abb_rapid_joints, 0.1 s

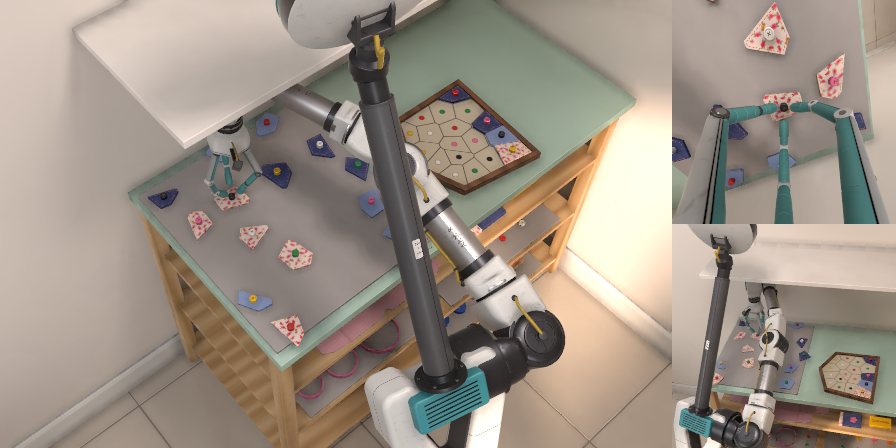R joints 146 -7 -107 30 -60 97 167, 797 132 50, 3 6 -100, 64 77 7, 24, tips 0 -18 199, 16 9 199, -16 9 199. Torso joints 15. Base. Camera -278 423 1445, 52 -26 -81, -45 -89 0
MoveAbsJ [146.5,-7.4,-106.6,30.0,-59.8,97.5,166.7], vmax, fine, tool0;
g_MoveTo 23.6;
Set_thumb [0.0,-18.2,199.3];
Set_index [15.9,8.9,199.5];
Set_middle [-15.7,9.1,199.4];
Set_torso [15.2];
Set_base [0.0,0.0,0.0];

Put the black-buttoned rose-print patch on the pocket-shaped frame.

MoveAbsJ [145.5,-6.2,-106.6,33.3,-60.4,95.4,168.3], vmax, fine, tool0;
g_MoveTo 23.7;
Set_thumb [0.0,-18.3,199.2];
Set_index [16.1,8.8,199.4];
Set_middle [-15.2,9.2,199.3];
Set_base [-0.1,0.0,0.0];
